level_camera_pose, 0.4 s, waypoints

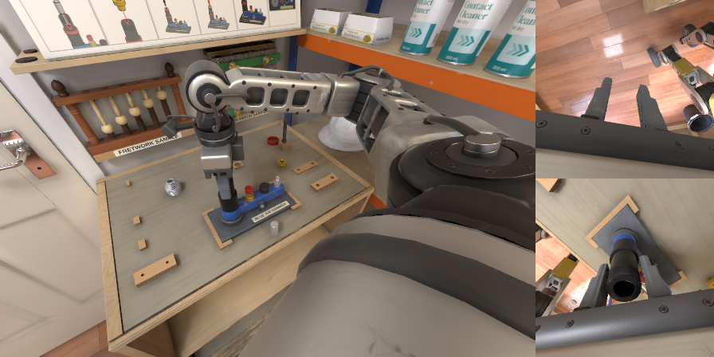R -90 328 320, 0 100 0, -10 0 100, 41. L -407 231 -138, 0 100 0, 100 0 6, 35. Base. Head -49 44. Camera 470, 0 69 72, 100 0 0
R477582330500600500490500600041 L398558216500600500600500506035 B500500500 E500500

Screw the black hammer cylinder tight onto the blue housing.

R477582330500600500414500551041 L398558216500600500600500507035
